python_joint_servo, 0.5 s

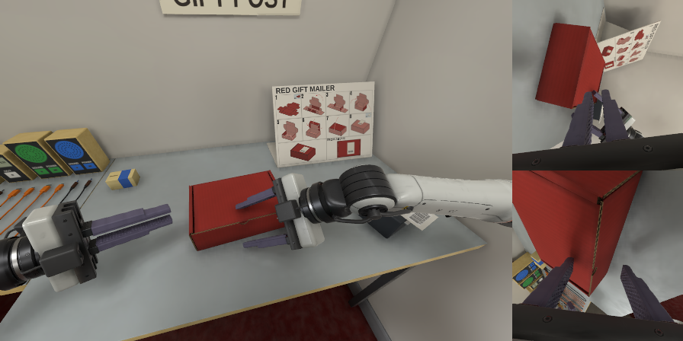R joints 72 57 -79 137 -112 48 -24, 382 -22 74, 30 68 -66, -86 -10 -50, 77. L joints -49 84 31 134 -28 20 -156, 392 146 131, 45 -86 -24, 36 -7 93, 15. Torso joints 253. Base. Head -9 40. Camera 154 -12 432, 76 -11 -64, -15 -99 0
right.servo_j([1.264, 0.991, -1.375, 2.397, -1.963, 0.830, -0.420])
right.gripper.move(0.077)
left.servo_j([-0.862, 1.470, 0.546, 2.347, -0.482, 0.355, -2.719])
left.gripper.move(0.015)
torso.move(0.253)
base.move(0.000, 0.000, 0.000)
head.move(-0.149, 0.701)

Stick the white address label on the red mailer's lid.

right.servo_j([1.331, 0.986, -1.326, 2.401, -1.859, 0.879, -0.420])
left.servo_j([-0.737, 1.777, 0.824, 2.370, -1.268, 0.656, -1.820])
left.gripper.move(0.049)
